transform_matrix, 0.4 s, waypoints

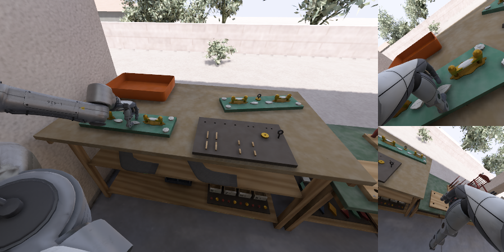R 501 -451 255, 0 0 -100, 100 0 0, 104, tips 9 -10 133, 25 112 135, 7 113 135, -11 113 131. L 511 569 32, 6 -5 -100, -94 -35 -4, 17, tips 16 -28 122, 17 -74 124, 7 -47 80, -11 -44 70. Base. Head 29 39. Camera 128 43 481, 68 38 -63, 49 -87 0
right matrix: 0.001 1.000 -0.002 0.501 1.000 -0.001 0.001 -0.451 0.001 -0.002 -1.000 0.255; gripper: 0.104; thumb: 0.009 -0.010 0.133; index: 0.025 0.112 0.135; middle: 0.007 0.113 0.135; ring: -0.011 0.113 0.131
left matrix: 0.344 -0.937 0.061 0.511 -0.937 -0.347 -0.047 0.569 0.065 -0.041 -0.997 0.032; gripper: 0.017; thumb: 0.016 -0.028 0.122; index: 0.017 -0.074 0.124; middle: 0.007 -0.047 0.080; ring: -0.011 -0.044 0.070
base: 0.000 0.000 0.000
head: 0.513 0.674

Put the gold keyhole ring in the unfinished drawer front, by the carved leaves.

left matrix: 0.344 -0.937 0.062 0.511 -0.937 -0.347 -0.047 0.570 0.066 -0.041 -0.997 0.068; ring: -0.011 -0.044 0.071
head: 0.511 0.675
